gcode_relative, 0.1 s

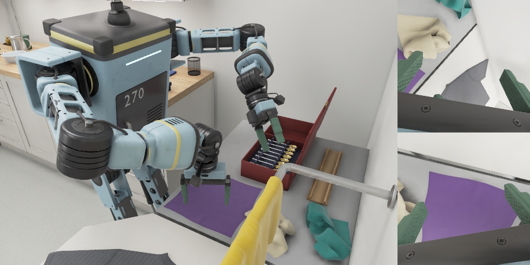R 409 -143 133, 1 0 -100, -89 -45 -1, 109. L 532 48 258, 56 -43 -71, 49 -52 70, 110. Base. Camera 747 -718 750, -45 73 -50, 86 51 -2

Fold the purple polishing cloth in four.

T2 G91 G1 X-8.2 Y10.4 Z-13.2 A1.2 B6.0 C5.2 S110.0
